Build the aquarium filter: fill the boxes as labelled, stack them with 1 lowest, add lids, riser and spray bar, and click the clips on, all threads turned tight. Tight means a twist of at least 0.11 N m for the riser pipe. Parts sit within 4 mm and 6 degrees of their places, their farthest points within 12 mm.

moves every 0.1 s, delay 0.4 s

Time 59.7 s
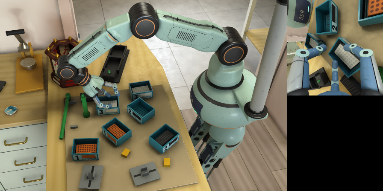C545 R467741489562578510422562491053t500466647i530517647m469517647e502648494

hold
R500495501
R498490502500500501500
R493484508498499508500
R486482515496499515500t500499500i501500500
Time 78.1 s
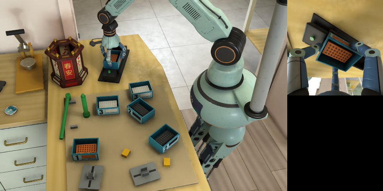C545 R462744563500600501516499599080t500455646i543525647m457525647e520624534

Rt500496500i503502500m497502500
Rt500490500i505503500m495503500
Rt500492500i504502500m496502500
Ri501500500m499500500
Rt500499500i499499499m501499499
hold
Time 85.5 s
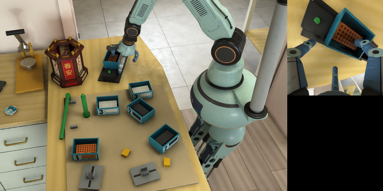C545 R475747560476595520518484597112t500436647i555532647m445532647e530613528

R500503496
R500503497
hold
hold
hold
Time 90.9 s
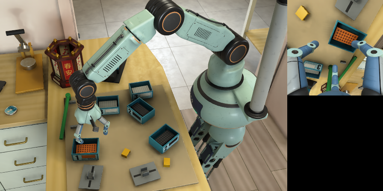C545 R451737437499600501400499505095t500444647i548528647m452528647e518632472

R500501500
hold
hold
R501504499
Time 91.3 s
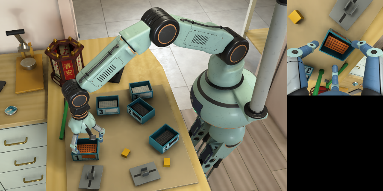C545 R448739430500600500400500495095t500444647i548528647m452528647e515639469

R502510498
R503517499
R502520499
R500516500
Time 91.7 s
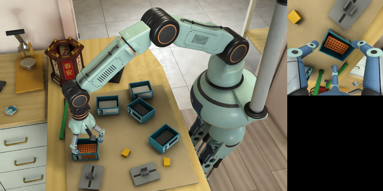C545 R448740430500600500400500495095t500444647i548528647m452528647e515638469

R500511500
R500506500
hold
hold
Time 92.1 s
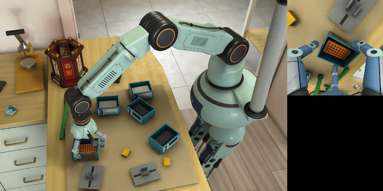C545 R449747429500600500400500495095t500444647i548528647m452528647e514641467

Rt500506500i495497500m505497500
Rt500512500i490494500m510494500
Ri490494500m510494500
Rt500511500i500501500m500501500
Rt500503499i494497499m507497499
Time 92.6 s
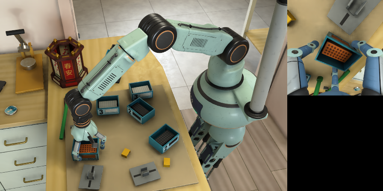C545 R448749429500600500400500495095t500444647i548528647m452528647e513643467

Rt500507498i486493498m514493498
Rt500508498i479488496m521488496
Ri480490497m520490497
Rt500510499i480492497m520492497
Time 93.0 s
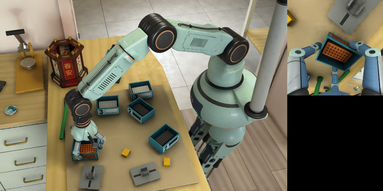C545 R448749429500600500400500495083t500455647i545525647m455525647e513643467

Ri480493497
Rt500510498m520493497
R500499500i480493497
R500493500
R500486501
R500473503
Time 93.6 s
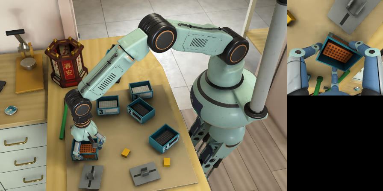C545 R448749429500600500400500495079t500455647i543523646m457523646e513643467

R501461506500499500500
R502451516500496500500i479494497m521494497
R503448528500493499500
R505454541500491499500
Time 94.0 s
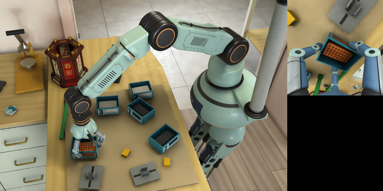C545 R448745430500600500400500495079t500456646i543523646m457523647e514641468

R506462551500488500500
R506470558500486500500
R507476560500486499500
R507479562500486499500
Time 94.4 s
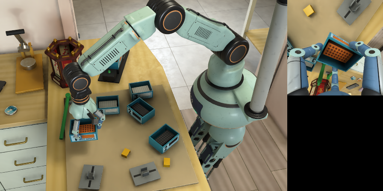C545 R450724438500600500401500488079t500456646i543524647m457524647e519629474

R507480562501486500500
R507481563501485500500t500507499i479494496m521494496
R507483561501485499500
R507485563500485499500
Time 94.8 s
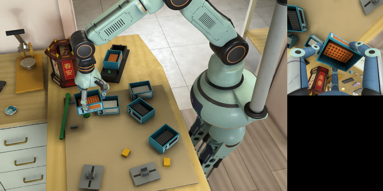C545 R453712463500600499405500468079t500456646i543524647m457524647e527615487

R507488563500486500500
R508491563501486500500i479495496
R508494563501485500500m521495496
R507497563501485500500
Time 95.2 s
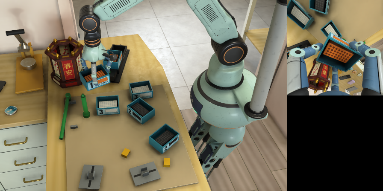C545 R456704491500600499415500447079t500456646i543524647m457524647e534607499

R507499565501485500500t500506499
R508503565500485499500
R508506564500484499500
R507508564501484500500
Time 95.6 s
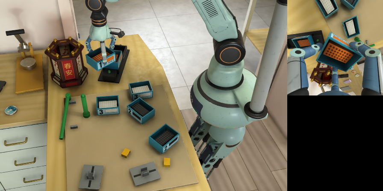C545 R459701519500600499429499430079t500456646i543525646m457525647e538604509

R507510562501485501500
R507512563501485500500
R507513562501486500500i479495497
R507518561500486500500t500505500
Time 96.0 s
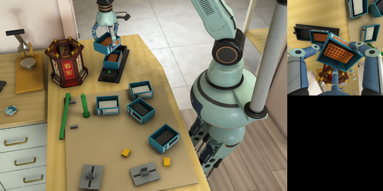C545 R463703547500600499447499415079t500456646i543525646m457525647e538605520

R507525558500486500500
R505536547501489500500m521495496
R504546537501491501500
R502546521501494501500
